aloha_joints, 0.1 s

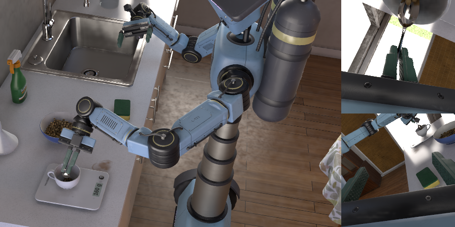R joints 28 24 -3 103 -69 87 -30, 426 -134 234, -4 100 -7, 93 1 -37, 110. L joints 76 57 -81 91 -147 105 -59, 517 510 140, 17 76 -62, -98 5 -21, 6. Torso joints 344. Camera 163 1585 1371, 3 -76 -65, -99 -13 10
[1.319, 0.987, -1.407, 1.583, -2.567, 1.824, -1.031, 0.05, 0.485, 0.418, -0.045, 1.793, -1.202, 1.511, -0.521, 1.00, 0.344]

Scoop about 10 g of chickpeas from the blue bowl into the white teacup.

[1.330, 0.988, -1.438, 1.599, -2.585, 1.824, -1.026, 0.00, 0.485, 0.418, -0.045, 1.792, -1.203, 1.512, -0.522, 1.00, 0.344]
